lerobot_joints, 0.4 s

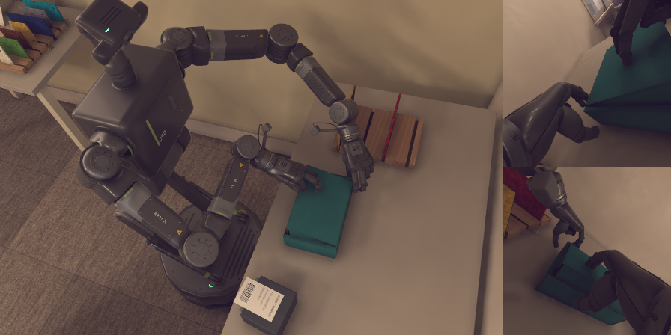R joints 51 13 -75 111 -1 -96 75, 458 31 92, 32 0 -95, 95 0 32, 75, tips 15 4 124, 23 94 125, 6 95 125, -9 40 64, -22 40 58. L joints 73 37 -91 71 116 -27 -44, 599 111 52, 16 -24 -96, -55 78 -29, 51, tips 15 -14 125, 24 -79 126, 6 -79 125, -10 -40 66, -22 -39 59. Torso joints 372. Base. Camera 669 -573 1174, -30 47 -83, 93 36 -12
{"right_j1.pos": 51.2, "right_j2.pos": 13.2, "right_j3.pos": -75.4, "right_j4.pos": 110.5, "right_j5.pos": -1.3, "right_j6.pos": -96.4, "right_j7.pos": 75.5, "right_grip.pos": 78, "right_thumb_x.pos": 15.3, "right_thumb_y.pos": 4.5, "right_thumb_z.pos": 124.5, "right_index_x.pos": 23.0, "right_index_y.pos": 93.7, "right_index_z.pos": 125.2, "right_middle_x.pos": 5.9, "right_middle_y.pos": 94.9, "right_middle_z.pos": 124.9, "right_ring_x.pos": -9.5, "right_ring_y.pos": 40.1, "right_ring_z.pos": 64.4, "right_little_x.pos": -21.8, "right_little_y.pos": 40.0, "right_little_z.pos": 57.7, "left_j1.pos": 72.7, "left_j2.pos": 36.6, "left_j3.pos": -90.6, "left_j4.pos": 71.1, "left_j5.pos": 115.9, "left_j6.pos": -27.3, "left_j7.pos": -44.0, "left_grip.pos": 53, "left_thumb_x.pos": 15.4, "left_thumb_y.pos": -13.8, "left_thumb_z.pos": 124.7, "left_index_x.pos": 24.0, "left_index_y.pos": -79.2, "left_index_z.pos": 125.6, "left_middle_x.pos": 5.8, "left_middle_y.pos": -79.4, "left_middle_z.pos": 124.9, "left_ring_x.pos": -9.9, "left_ring_y.pos": -39.9, "left_ring_z.pos": 65.9, "left_little_x.pos": -21.7, "left_little_y.pos": -39.1, "left_little_z.pos": 59.1, "t1.pos": 371.7, "forward.pos": 0.0, "left.pos": 0.0, "turn_left.pos": 0.0}

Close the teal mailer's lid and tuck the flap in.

{"right_j1.pos": 49.0, "right_j2.pos": 13.6, "right_j3.pos": -77.1, "right_j4.pos": 109.7, "right_j5.pos": -3.8, "right_j6.pos": -94.7, "right_j7.pos": 76.9, "right_grip.pos": 76, "right_thumb_x.pos": 15.4, "right_thumb_y.pos": 4.1, "right_thumb_z.pos": 124.4, "right_index_x.pos": 24.1, "right_index_y.pos": 90.9, "right_index_z.pos": 125.6, "right_middle_x.pos": 5.8, "right_middle_y.pos": 91.3, "right_middle_z.pos": 125.7, "right_ring_x.pos": -9.5, "right_ring_y.pos": 40.2, "right_ring_z.pos": 65.8, "right_little_x.pos": -20.8, "right_little_y.pos": 39.1, "right_little_z.pos": 59.2, "left_j1.pos": 72.7, "left_j2.pos": 36.6, "left_j3.pos": -90.6, "left_j4.pos": 71.1, "left_j5.pos": 115.9, "left_j6.pos": -27.3, "left_j7.pos": -44.0, "left_grip.pos": 52, "left_thumb_x.pos": 15.4, "left_thumb_y.pos": -13.9, "left_thumb_z.pos": 124.7, "left_index_x.pos": 24.0, "left_index_y.pos": -79.1, "left_index_z.pos": 125.6, "left_middle_x.pos": 5.7, "left_middle_y.pos": -79.5, "left_middle_z.pos": 124.9, "left_ring_x.pos": -9.9, "left_ring_y.pos": -39.8, "left_ring_z.pos": 65.9, "left_little_x.pos": -21.5, "left_little_y.pos": -39.1, "left_little_z.pos": 59.1, "t1.pos": 371.6, "forward.pos": 0.0, "left.pos": 0.0, "turn_left.pos": 0.0}
